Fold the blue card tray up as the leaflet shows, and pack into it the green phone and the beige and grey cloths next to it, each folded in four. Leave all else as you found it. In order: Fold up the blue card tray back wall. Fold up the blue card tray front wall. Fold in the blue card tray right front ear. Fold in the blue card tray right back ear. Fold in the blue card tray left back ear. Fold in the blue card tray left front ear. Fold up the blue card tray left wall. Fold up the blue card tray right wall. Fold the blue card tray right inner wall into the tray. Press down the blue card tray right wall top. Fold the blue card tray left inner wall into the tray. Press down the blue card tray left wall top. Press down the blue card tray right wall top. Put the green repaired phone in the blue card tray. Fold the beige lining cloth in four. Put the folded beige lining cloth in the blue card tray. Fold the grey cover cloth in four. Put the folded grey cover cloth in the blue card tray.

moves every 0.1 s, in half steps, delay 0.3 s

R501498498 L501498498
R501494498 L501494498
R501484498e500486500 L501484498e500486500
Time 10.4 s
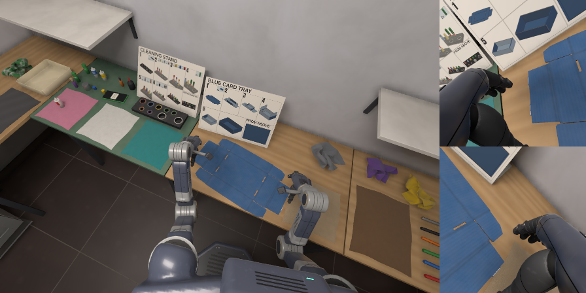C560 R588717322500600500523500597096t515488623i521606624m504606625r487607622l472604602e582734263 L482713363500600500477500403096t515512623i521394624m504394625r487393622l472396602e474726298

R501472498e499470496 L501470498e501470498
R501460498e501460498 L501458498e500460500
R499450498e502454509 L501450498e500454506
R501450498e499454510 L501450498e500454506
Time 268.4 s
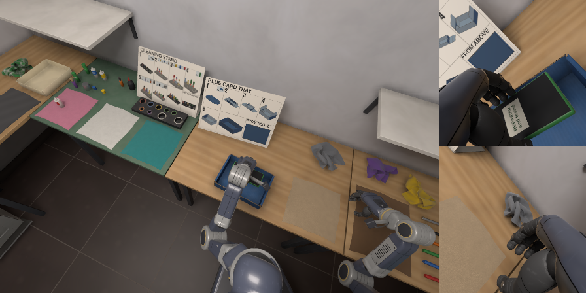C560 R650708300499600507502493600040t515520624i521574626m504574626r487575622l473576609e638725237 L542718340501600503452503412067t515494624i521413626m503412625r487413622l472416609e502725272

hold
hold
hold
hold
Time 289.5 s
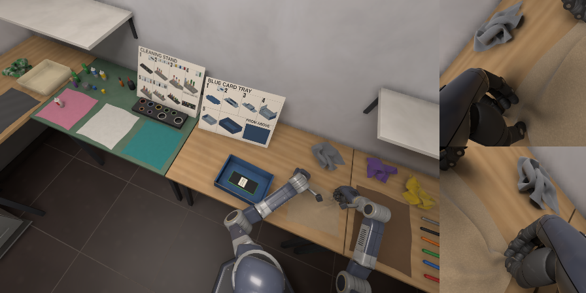C560 R658747320499600500507500600000t515546621i520557625m504555624r488553621l473555609e636730229 L613748339501600501430502428027t515470623i521429625m504428624r487433622l473430609e528722285

Li499511497m500507499r500504500l500504500
Lt501491497i499509498m500505500r500504500l500504500
Lt501491496i500511497m500504500r500504500l500504500
Lt502490496i500512497m500504500r500504500l500504500
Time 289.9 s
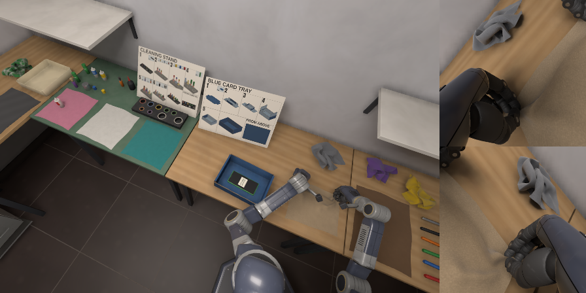C560 R658747320499600500507500600000t515546621i520557625m504555624r488553621l473555609e636730229 L613748339501600501430502428000t517449616i521441622m504436622r487434622l472432609e528722285

Lt502489495i500513496m500504500r500504500l500504500
L497516497i499514496
Lt502488494i499515495m500504499r500503500l500503500
Lr500503500
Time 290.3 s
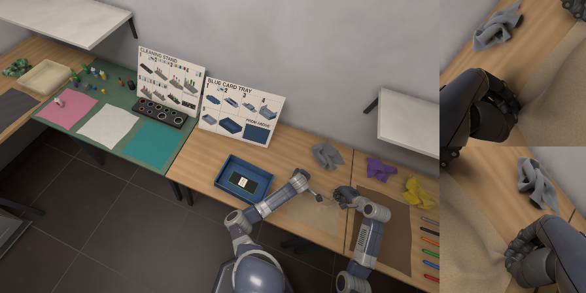C560 R658747320499600500507500600000t515546621i520557625m504555624r488553621l473555609e636730229 L613748339501600501430502428000t516447617i521441623m504442622r487439622l472438609e528722285

L495518496t503487493i499515495m500504499l500503500
Lt503486493i499516495r500502500
hold
Lt503485492i499517494m501504499r500502500l500502500
hold
Lt503484491r500502500
Lm500504498l500501500
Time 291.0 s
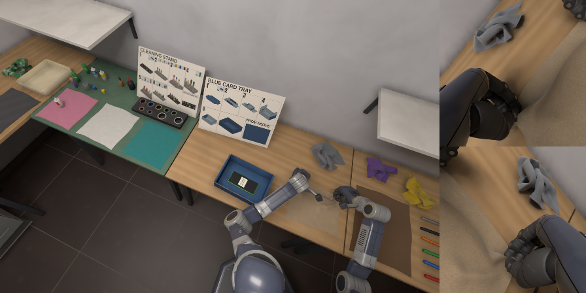C560 R658747320499600500507500600000t515546621i520557625m504555624r488553621l473555609e636730229 L613748339501600501430502428000t516447618i523443624m504446623r487445622l472443609e528722285

Li496516493r500501500
Lt499511506i498497501m499500502r500504500l500505500
R501508496 L496516493t499510506m500501502r500505500l501506500
R499502496 L495510496m500502502r500506500l501506500
R499494496l500499500 L495502496t500504503m500504500
R499488496t505524487m501493497 L495496494t500499501m500504500
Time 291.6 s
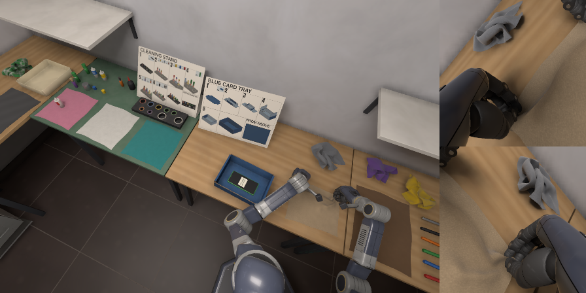C560 R658747320499600500507500600000t515546621i520557625m504555624r488553621l473555609e636730229 L613748339502600501430502428000t515448619i521443625m504446624r487447622l472445609e528722285

R499484498i500482493 L497488495m500505500
R499480496 L499482496t500496499i499502499m500501499r500497500l500497500
R497482495 L499480498t501484493i499510497m501505497r500498500l500498500
R497484497t504525487r500499500 L499482498t503472485i499516494m501508495
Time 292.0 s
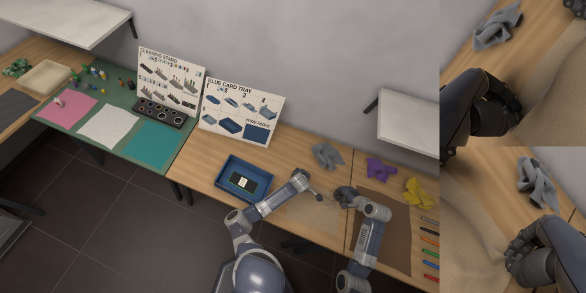C560 R658746319499600499507502600000t515546621i520558625m504555624r488553621l473554609e636730229 L612747338500600500430500428000t515455624i521441625m504449625r487453622l473451609e528722285

R499488498 L499486498t504469482i499517493m501510495
Ri497482492l500499500
Rm500492496 Lt504473484
hold
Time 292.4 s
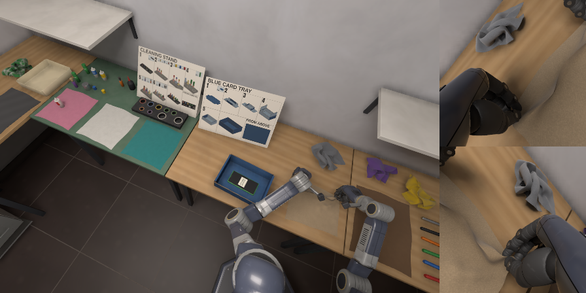C560 R658743319499600499507501600000t516547621i523557625m504555624r488552621l473554609e637729230 L612743338500600500430500428000t516451623i521443625m504450625r487451622l473449609e529721287

Rt503524486 Lt504474484r500498500l500498500
hold
L501500498t503484491i499512495m500502498r500495500l499495500
L502500499t501500498i500507498m500497499r500495500l500495500
L504500499t500518502i500494500m500482503r500490500l500486500
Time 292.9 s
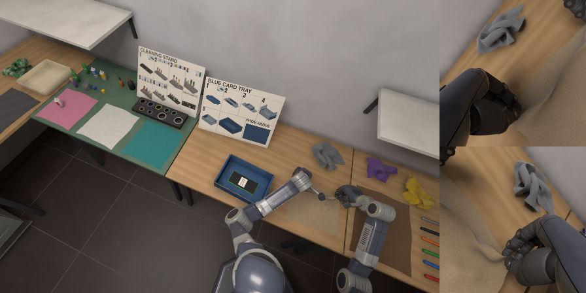C560 R658742319499600499507501600000t516548621i524557625m504555624r488552621l473553609e637729231 L612743338500600500430500428000t515449622i521442625m504451624r487450622l473448609e529721287

L505502497t500514502i500501500m500493501r500495500l500495500
Lt499519502i500492500m500487501r500489500l500491500
L502500499t500520501i500486500m500488499r500484500l500488500
Lt500521500i500481500m500484499r500480500l499483500
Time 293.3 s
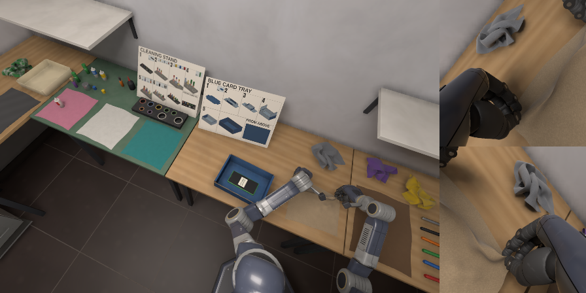C560 R658742319499600499507501600000t516548621i524557625m504555624r488552621l473553609e637729231 L613743338500600500430500428001t515457623i521441625m504442626r487443622l472439610e529721287

Lt500515500m500485500l500486500
L499500498m500491500l501491499
hold
Li500499500
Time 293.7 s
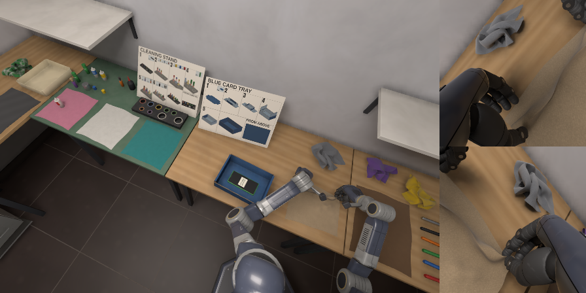C560 R658742319499600499507501600000t516548621i524557625m504555624r488552621l473553609e637729231 L613743338500600500430500428040t515481624i521425625m504427625r487424622l472424610e530720287

L497504497t500499500i500501500m500501500r500501500l500501500
L491514489
L489520486e487508488
L492518491m500501500r500501500
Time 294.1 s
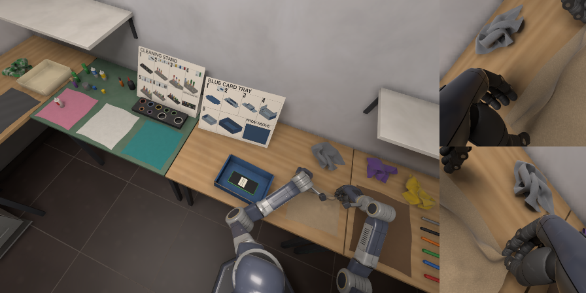C560 R658742319499600499507501600000t516548621i524557625m504555624r488552621l473553609e637729231 L613744338500600500430500428050t515485624i521421625m504421625r487420622l473418609e529721287

L497514497
L501512498
L501510498
L499510498
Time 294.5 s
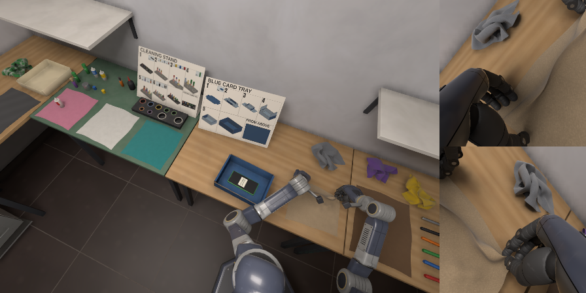C560 R658742319499600499507501600000t516548621i524557625m504555624r488552621l473553609e637729231 L612747336500600500430500428048t515484624i521422625m504422625r487421622l473419609e527722285

Lt500495500i500504500m500504500r500505500l500506500
hold
Lm500504500r500505500l500506500
Li500504500m500504500r500505500l500505500
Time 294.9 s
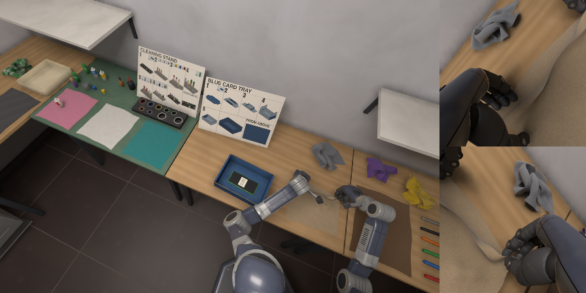C560 R658742319499600499507501600000t516548621i524557625m504555624r488552621l473553609e637729231 L612747336500600500430500428047t515485624i521423625m504423625r487422622l472421609e527722284

Lt501496500i500504500m500504500r500505500l500505500
Lt501495500m500504500r500505500l500505500
Li500504500m500504500r500506500l500505500
Lt501495500i500504500m500504500r500506500l500505500
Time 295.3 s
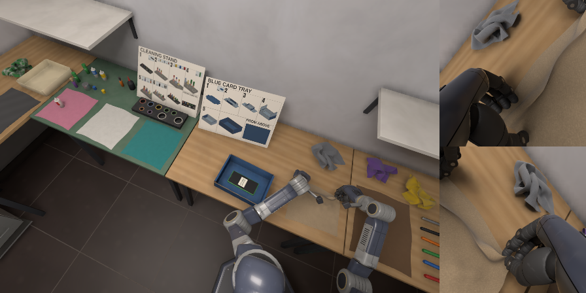C560 R658742319499600499507501600000t516548621i524557625m504555624r488552621l473553609e637729231 L612747336500600500430500428041t514483624i521427625m504428625r487429622l472427609e527722284

Lt500495500m500504500r500506500l500505500
Lt500494500i500504500m500504500r500506500l500505500
Lm500504500r500506500l500505500
Lt501494500i500504500m500504500r500506500l500505500
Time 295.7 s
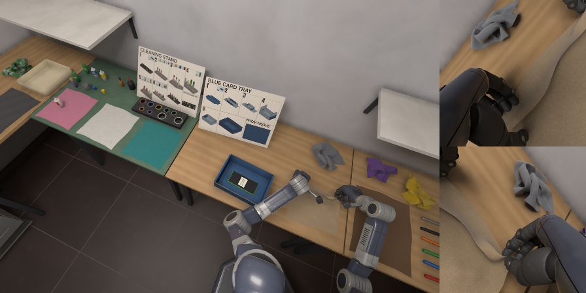C560 R658742319499600499507501600000t516548621i524557625m504555624r488552621l473553609e637729231 L612747336500600500430500428034t515481624i521431625m504433625r487437622l472434609e527722284

Lt501493500i500504500m500504500r500506500l500505500
Lm500504500r500506500l500505500
Lt501492499i500504500m500504500r500506500l500505500
Lt501492499i500504500m500504500r500506500l501505500
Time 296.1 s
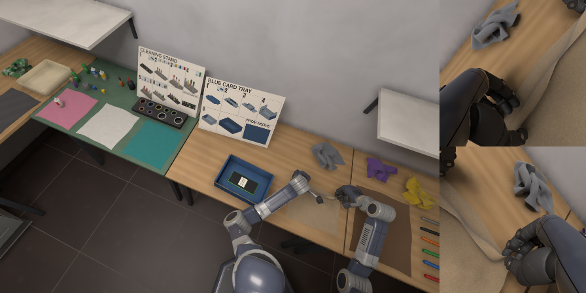C560 R658742319499600499507501600000t516548621i524557625m504555624r488552621l473553609e637729231 L612747336500600500430500428027t514478625i521435625m504438625r487444622l472441609e528722285

Lm500504500r500506499l501505500
Lt500494500i500504500m500504500l500505500
Lt500495500i500504500m500504500l500504500
Lt500495500m500504500
